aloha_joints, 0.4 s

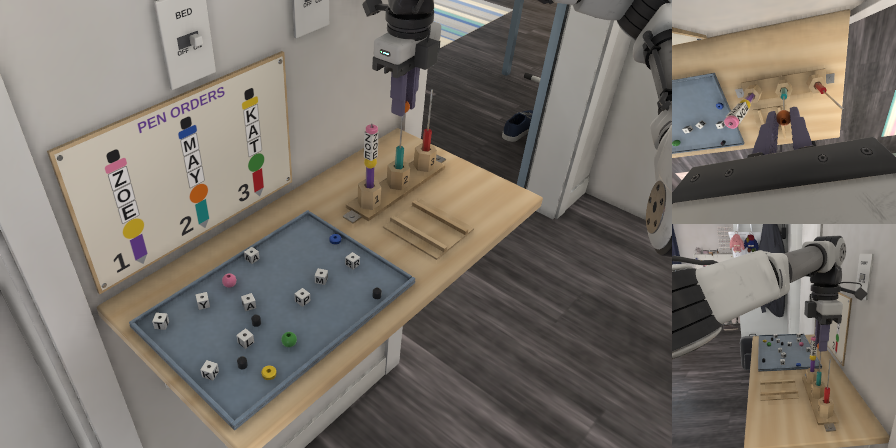R joints 60 106 -76 106 -71 99 -134, 698 -37 167, 0 0 -100, 5 -100 0, 18. Torso joints 558. Camera 170 684 670, 52 -56 -65, -73 -68 -1
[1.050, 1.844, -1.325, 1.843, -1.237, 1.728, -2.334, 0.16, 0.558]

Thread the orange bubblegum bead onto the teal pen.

[1.058, 1.773, -1.411, 1.905, -1.325, 1.656, -2.313, 0.00, 0.558]
